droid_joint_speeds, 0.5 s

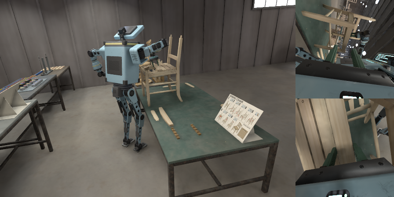R joints 113 21 -113 99 104 -96 26, 403 -154 1044, -15 -38 -91, -74 65 -15, 51. L joints 31 94 -101 102 29 77 -84, 169 391 945, 49 -87 0, 0 0 100, 44. Torso joints 513. Base. Camera -1491 -1544 1517, 72 59 -36, 61 -79 -8

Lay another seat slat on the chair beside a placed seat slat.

[-0.03, -0.01, -0.01, -0.01, -0.02, 0.02, 0.01, 0.62, 0.00, 0.00, 0.00, 0.00, 0.00, 0.00, 0.00, 0.60, 0.000, 0.000, 0.000, 0.000]
